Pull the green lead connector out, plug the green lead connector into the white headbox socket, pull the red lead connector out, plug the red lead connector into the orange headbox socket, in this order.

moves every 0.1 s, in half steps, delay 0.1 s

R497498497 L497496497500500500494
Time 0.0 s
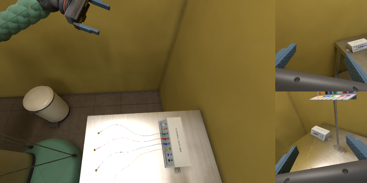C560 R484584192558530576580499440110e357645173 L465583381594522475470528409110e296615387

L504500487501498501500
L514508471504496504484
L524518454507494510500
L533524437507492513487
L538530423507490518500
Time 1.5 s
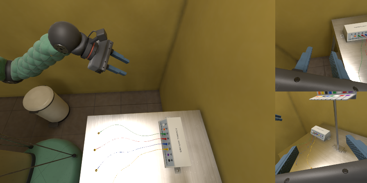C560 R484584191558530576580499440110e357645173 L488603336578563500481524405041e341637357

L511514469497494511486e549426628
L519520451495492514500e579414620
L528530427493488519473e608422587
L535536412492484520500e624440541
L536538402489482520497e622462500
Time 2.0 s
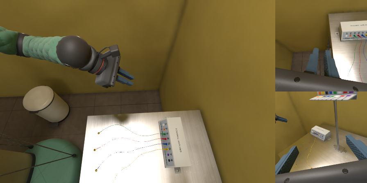C560 R484584192558530576580499440110e357645173 L494610323570572504487519403014e357620385

R497498494 L536538399489486514500e613464492
L537538400489490506500e609448505
R496496499 L539540402490492499500e613430514
L539544407490492496500e613420514
L539546419490492496500e609420507
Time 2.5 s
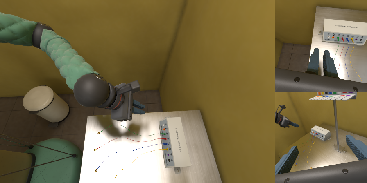C560 R484584192558530576580499440110e357645173 L505621298564577506498510400011e386607387

L537544433490494496500e596428498
R497498497 L534542447490494496500e580438494
L530540463491494497500e566446491
L526534478493496499500e552458492
L521526490494498497500e537470494
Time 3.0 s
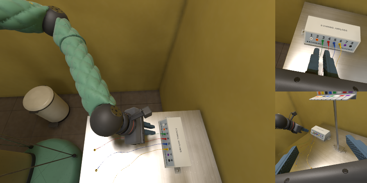C560 R484584191557530576580499440110e356645173 L514633284566575505505502400011e408589388

L513516495e521482495
L504506498e511492494
L499498499499500501500
hold
L499496499
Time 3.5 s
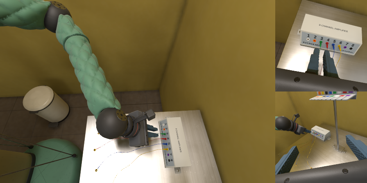C560 R484584191558530576580499440110e356645173 L517636284567574504506500400011e413585387

L504502498
L514508500
L523516502
L527524504
L526528502499500499500e514502483
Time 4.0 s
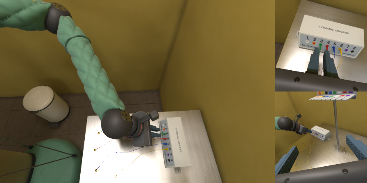C560 R484584191557530576580499440110e356645173 L520639284566575504506500400011e414585386

L521530501e518494487
L516526501e518492487
L511522500e515496487
L508512500e512498487
L506508500e511500488
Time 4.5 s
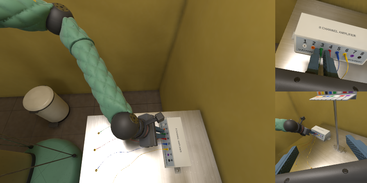C560 R484584191557530576580499440110e356645173 L526647285567574504506499400011e416584384

L503502500
hold
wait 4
L496496499
hold
hold
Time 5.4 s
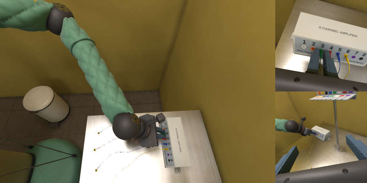C560 R484584191557530576580499440110e356645173 L526648285567574504506499400011e417584384

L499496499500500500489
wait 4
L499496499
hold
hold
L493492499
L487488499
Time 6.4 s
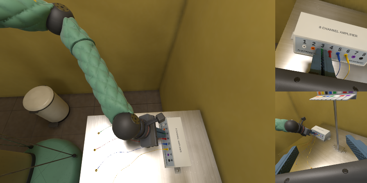C560 R484584191557530576580499440110e356645173 L526647285567574504506499400003e417584384

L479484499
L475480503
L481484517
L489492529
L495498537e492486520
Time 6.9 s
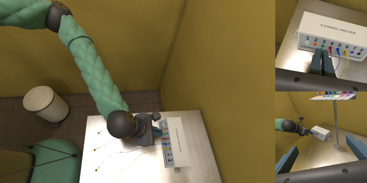C560 R484584191557530576580499440110e356645173 L522644286567574504506499400005e415583387

L498498531
L498496526
L496496518
L500498511
L503500506
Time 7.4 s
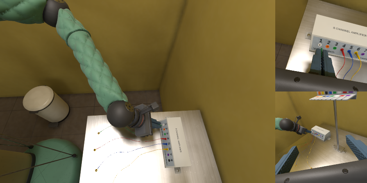C560 R484584192557530576580499440110e356645173 L522644294567574504506499400003e412581392

hold
hold
hold
L501502499
L507506498
L508506500
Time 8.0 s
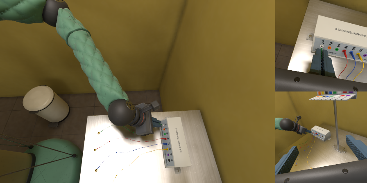C560 R484584192557530576580499440110e356645173 L522645295567574504506499400003e412581392

L508504500
L506502497
L504502498
hold
hold
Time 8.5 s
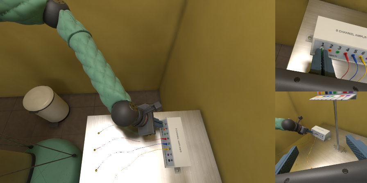C560 R484584192557530576580499440110e356645173 L524647295567574504506499400003e412581391

hold
L501500499
L504502498
L507504498
L507504498
hold
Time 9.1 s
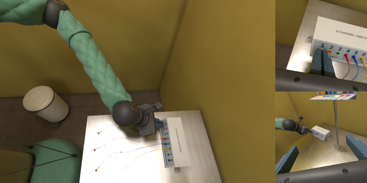C560 R484584192558530576580499440110e356645173 L525648295567574504506499400003e413582390

hold
L499498499
L496496499
hold
hold
hold
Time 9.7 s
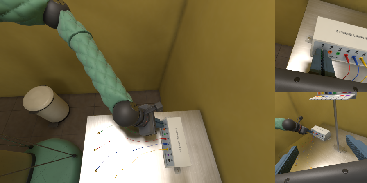C560 R485584191557530576580499440110e356645173 L525648295567574504506499400003e413582390

L497496497
L499498499500500500514
L499498499500500500507
hold
hold
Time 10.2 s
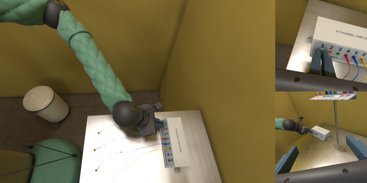C560 R484584192557530576580499440110e356645173 L525648295567574504506499400010e413582390

hold
L499496499
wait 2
L491486497
L484472499
L482458496e506484508
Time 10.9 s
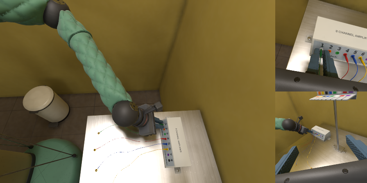C560 R484584192557530576580499440110e356645173 L525646295567574504506499400010e413582390

L481452488
L489464465
L494482442
L503496431
L506506439e534516447
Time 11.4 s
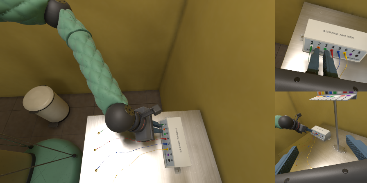C560 R484584192558530576580499440110e356645173 L522639286567574504506499400010e415580389

L509522459
L509532481
L510532498e511510480
L510524501500500500500e515500484
L510516501e514498486
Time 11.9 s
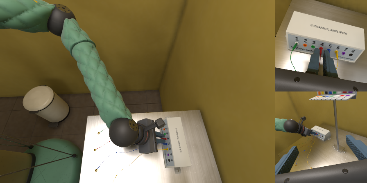C560 R484584191558530576580499440110e356645173 L525645280567574504506500400010e419584381

L506510500e510500487
L503502500
hold
hold
L497496500501500499490
hold
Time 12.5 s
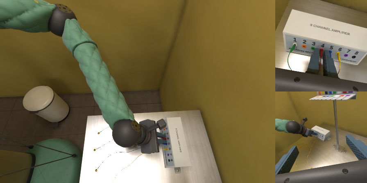C560 R484584191557530576580499440110e356645173 L527648280567574504507500400010e421583380

L499498499500500500500
hold
hold
hold
L493494499
L487490499
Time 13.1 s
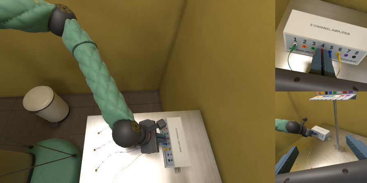C560 R484584191557530576580499440110e356645173 L526648280567574504507500400003e421583380

L480484500
L475480503
L478484517e496488516
L488492530
L497496535
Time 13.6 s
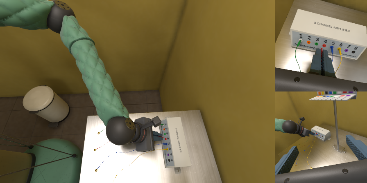C560 R484584191557530576580499440110e356645173 L522645282567574504507500400003e419582384

L496498533
L496498527
L496498521
L500498511
L503498506
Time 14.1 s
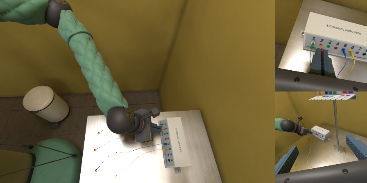C560 R484584192557530576580499440110e356645173 L522645289567574504506500400003e416580389

hold
hold
L499498499
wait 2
L501500499
L507504498
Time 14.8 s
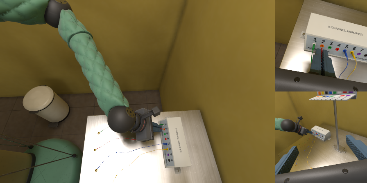C560 R484584192557530576580499440110e356645173 L522645290567574504507500400003e415580389

L510506498
L507504498
L504502498
L503500500
L501500499
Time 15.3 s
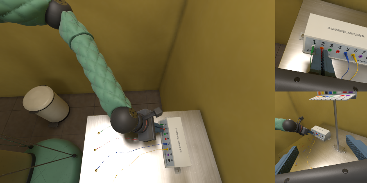C560 R484584191557530576580499440110e356645173 L525647290567574504507500400003e416580388

hold
hold
L503500500
L506502500
L507504498
L507504498
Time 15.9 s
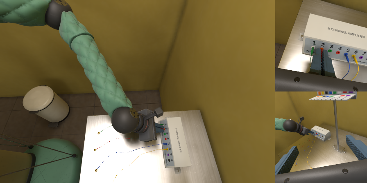C560 R484584191557530576580499440110e356645173 L525647290567574504507500400003e416581388

hold
hold
L500498500
L496496499
hold
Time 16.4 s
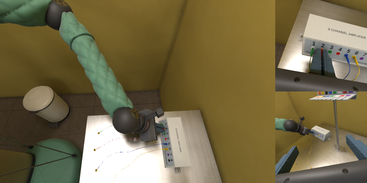C560 R484584191557530576580499440110e356645173 L526648290567574504507500400003e417581387

hold
hold
hold
L499498499500500500515
L499498499500500500507
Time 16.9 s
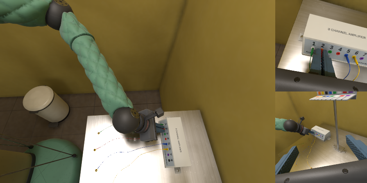C560 R484584191558530576580499440110e356645173 L526648290567574504507500400003e416581387

hold
hold
hold
hold
L490484499
L484472499e506488506
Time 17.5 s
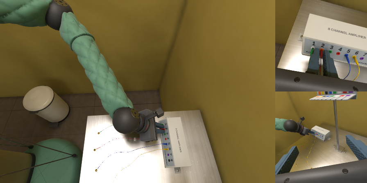C560 R484584192557530576580499440110e356645173 L526648290567574504507500400010e416581387

L479454499e506480511
L476442496500500500520
L467436496
L459434497500500500539
L459440497
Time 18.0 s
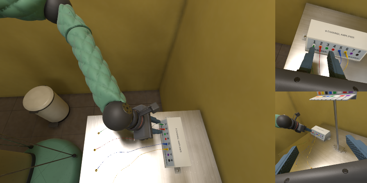C560 R484584191557530576580499440110e356646173 L519635290567574504507500400041e416577392

L465450497500500500519
L474460498e503484508
L479466496
L489480497
L493494499
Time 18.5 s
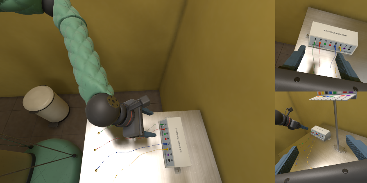C560 R484584192557530576580499440110e356646173 L512624289567574504507499400070e414572396

hold
hold
hold
hold
hold
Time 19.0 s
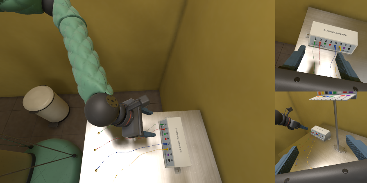C560 R484584192557530576580499440110e356646173 L512624289567574504507500400070e414572396

hold
hold
hold
hold
hold
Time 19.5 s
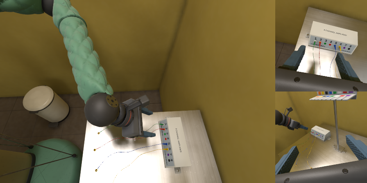C560 R484584192557530576580499440110e356646173 L512624289567574504507500400070e414572396

done
